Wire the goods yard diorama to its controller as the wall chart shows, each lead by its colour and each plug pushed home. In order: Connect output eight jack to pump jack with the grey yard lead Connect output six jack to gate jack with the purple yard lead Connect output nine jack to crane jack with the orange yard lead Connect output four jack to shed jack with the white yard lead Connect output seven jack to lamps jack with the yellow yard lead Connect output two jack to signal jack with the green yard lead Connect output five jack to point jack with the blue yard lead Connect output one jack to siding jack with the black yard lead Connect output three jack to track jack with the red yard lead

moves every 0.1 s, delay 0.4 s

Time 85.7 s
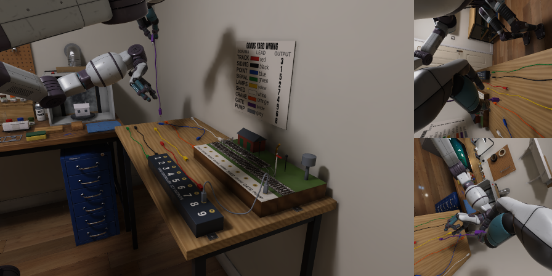C519 R441488559521590538412500548000t522543653i524569655m509556579e449470422 L433556574562575478532501595017t521468653i523416655m509445593e321550562

hold
hold
hold
hold
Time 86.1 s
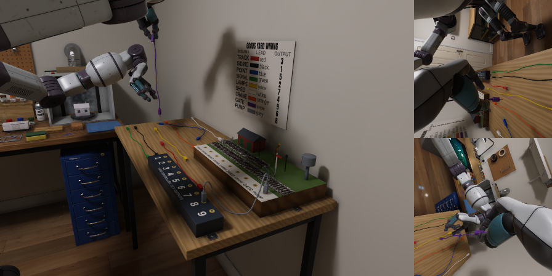C519 R441488559521590538412500548000t522543653i524569655m509556579e449470422 L433556574562575478532501595017t521468653i523416655m509445593e321550562

hold
hold
hold
hold
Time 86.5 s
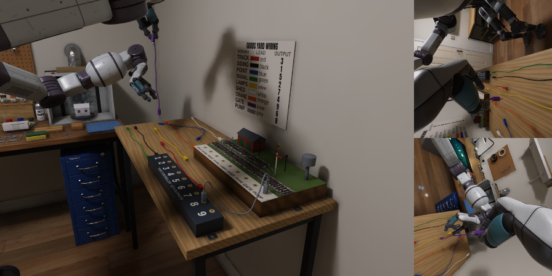C519 R441488559521590538412500548000t522543653i524569655m509556579e449470422 L433556574562575478532501595017t521468653i523416655m509445593e321550562

hold
L500512498503499498500
L501524497506497496500
L504527496506496495500
L507522496506497495500
L511516495504498496500
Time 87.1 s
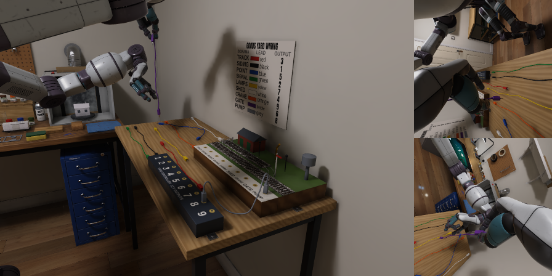C519 R441488559521590538412500548000t522543653i524569655m509556579e449469422 L433556574563575479532500595017t521468653i523416655m509445593e320551562

L514509494502498497500
L513505495501499499500
L511503497
L506501499
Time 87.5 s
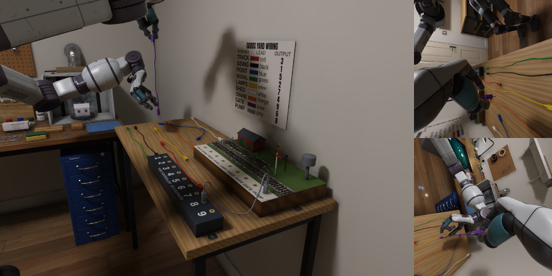C519 R441488559521590538412500548000t522543653i524569655m509556579e449470422 L436567573568572489527489596017t521468653i523416655m509445593e315556560

hold
hold
L500499500
hold
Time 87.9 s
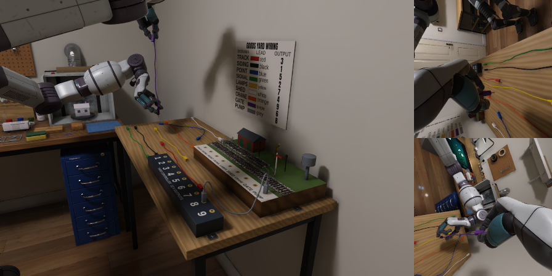C519 R442488559521590538412500548000t522543653i524569655m509556579e449469422 L441569571569571490526488596017t521468653i523416655m509445593e318557559

hold
L499501499t500498500i500501500
L498501498t500495500i500504500
hold
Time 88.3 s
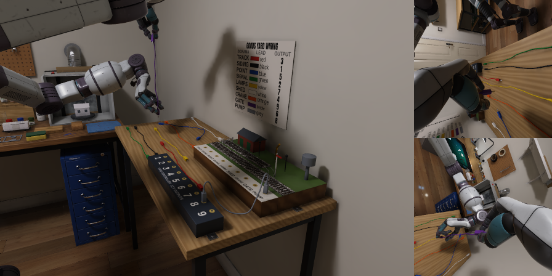C519 R441488559521590538412500548000t522543653i524569655m509556579e449469422 L441568571569571490526488596017t521468653i523416655m509445593e318557559

L499500500t500496500i500504500
Lt500496500i501504500
Li501504500
Lt500496500i501504500
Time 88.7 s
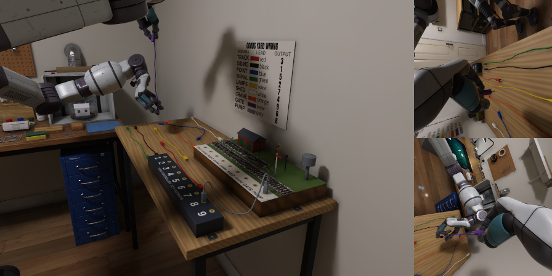C519 R441488559521590538412500548000t522543653i524569655m509556579e449470422 L441569570569571490526488596014t521466653i523418655m509445593e318557559

Lt500496500i500504500
Lt500496500i500504500
Lt500496500i500504500
Lt500496500i501504500
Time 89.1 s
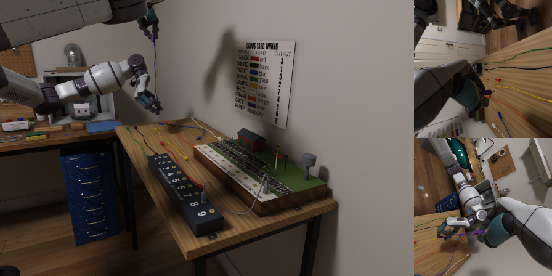C519 R441488559521590538412500548000t522543653i524569655m509556579e449470422 L441569571569571490526488596007t521461653i524422655m509445593e318557559

Lt500501500i500501500
Lt500493498i501508498m500500498
Lt501485494i502515494m500501496
Lt503478492i504521492
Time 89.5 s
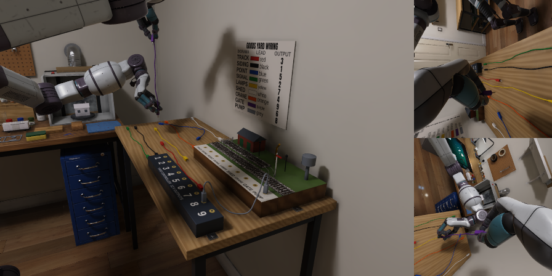C519 R441488559521590538412500548000t522543653i524569655m509556579e449470422 L441569571569571490526488596001t522457653i524427655m509445593e318557559

Lm500500496
Lt503479493m500500496
Lm500500496
Lm500500496
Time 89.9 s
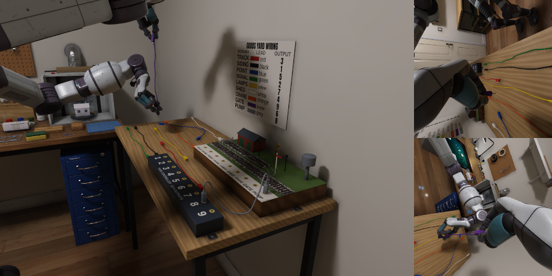C519 R441488559521590538412500548000t522543653i524569655m509556579e449470422 L441569571569571490526488596000t521456653i524429654m509446590e318557559

hold
R500501498 L501498500t504480493i502520492m500500496
R502509486501501500500e513499479 L504491500
R504517472e523502463 L509483500500501501500t505480493m500500496
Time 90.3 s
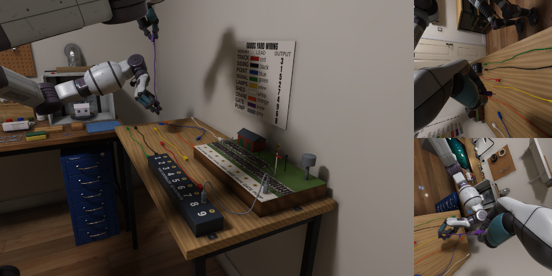C519 R441488559521590538412500548000t522543653i524569655m509556579e449470422 L441569571569571490526488596000t520455652i526429655m509446586e318557559

R506523458501501500500e529507452 L514476498500502501500
R507528452502502499500e531514446 L517472496500502501500
R508531450502502499500e528514445 L517471496500502502500m500498499
R507530451501501500500e524514445 L517470495500502502500e528485502
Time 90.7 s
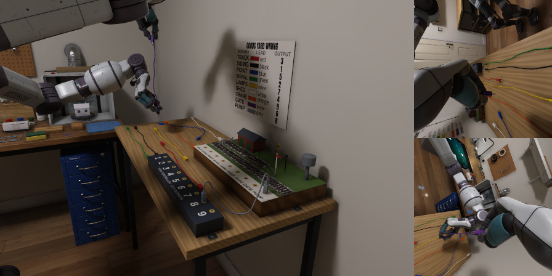C519 R442491556522590539413500549000t522543653i524569655m509556579e454469415 L441566571569571490526488596000t520455652i524429654m509446581e320556560

R507530451501501500500e520516446 L518472494499502502500e528484500
R507527452502502499500e516514446 L519469494499502501500e528482499
R508531450501502499500e514517446 L520474490500503501500e527483499
R509529450501502500500e510516446 L522471490500502501500e523475502
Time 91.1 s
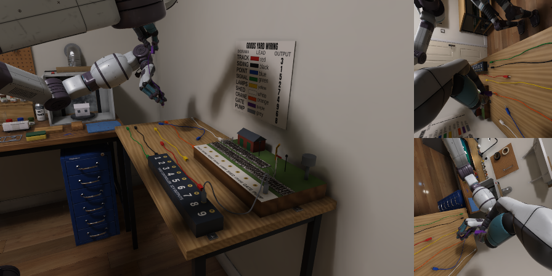C519 R445503536525588541414500552000t522543653i524569655m509556579e466475391 L448555569567573487530489595000t521455652i524429654m509445579e332551560

R510529451501502500500e507516446 L522472489500502501500e525475501
R510528451501502499500e504516446 L522473488499502501500e528480497
R510527451501502499500e502517446 L524473486499502501500e530480495
R512527451502502499500e499517445 L526474483500503502500e528474496
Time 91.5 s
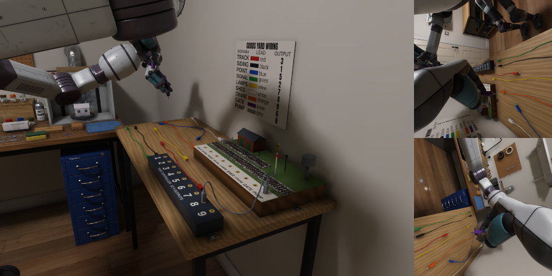C519 R448515515528586542416501554000t522543653i524569655m509556579e472481368 L457543566566574484533491594000t521455652i524429654m509444579e344542561

R514526450502502499500e496517445 L527475477500503502500e529475494
R514524450501502499500e493517445 L528475471499502501500t503479493i504521492e532482490
R515521452501502499500e490516448 L529475464499502501500e532486487
R515520454501502499500e488516450 L528477459500502501500e532488485
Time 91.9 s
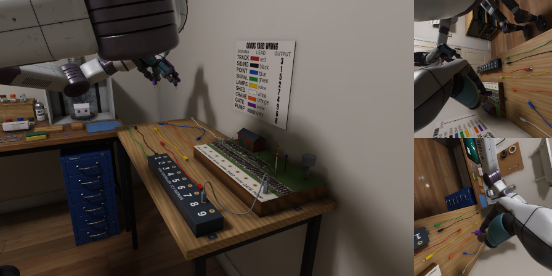C519 R453527494531585544418500557000t522543653i524569655m509556579e473488344 L467531561563575481537493593000t521455652i524429654m509444579e356532559

R515517457502502499500e486514454 L527479455500502501500e530489484
R515515460502502499500e485512458 L526481453499502501500e529490483
R514515463501502499500e485511462 L525483452499502501500e529492482
R514513466501502499500e485510466 L525484452499502501500e529491481
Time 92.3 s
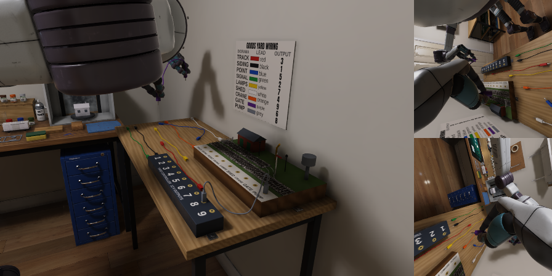C519 R460537474534582545420500560000t522543653i524569655m509556579e470495321 L479521547560577478541495591000t520454653i526429655m509444579e370525554

R514513468501502499500e484510468 L524485451499502500500
R515513470501502499500e484509470 L524485451499502500500
R513513472501502499500e485508474 L523487450499502501500
R513513474501502499500e485507475 L524489450499502501500
